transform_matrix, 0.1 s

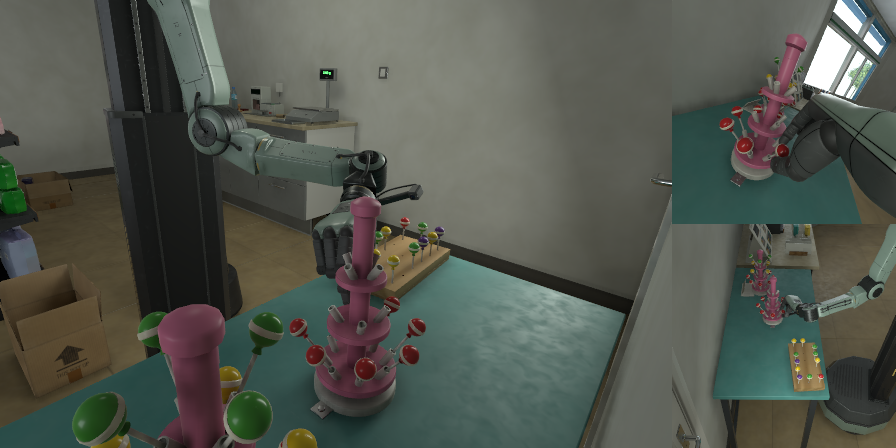R 577 110 107, 44 -23 -87, 33 -86 39, 13, tips 19 31 149, 21 74 150, 8 54 75, -14 51 67. Base. Camera 993 -219 418, -77 54 -35, 57 82 3
matrix: 0.836 0.327 0.440 0.577 0.456 -0.860 -0.227 0.110 0.304 0.391 -0.869 0.107; gripper: 0.013; thumb: 0.019 0.031 0.149; index: 0.021 0.074 0.150; middle: 0.008 0.054 0.075; ring: -0.014 0.051 0.067
base: 0.000 0.000 0.000

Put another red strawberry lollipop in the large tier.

matrix: 0.836 0.327 0.440 0.578 0.456 -0.861 -0.227 0.110 0.305 0.391 -0.869 0.107; gripper: 0.015; thumb: 0.019 0.029 0.149; index: 0.021 0.076 0.150; middle: 0.008 0.053 0.076
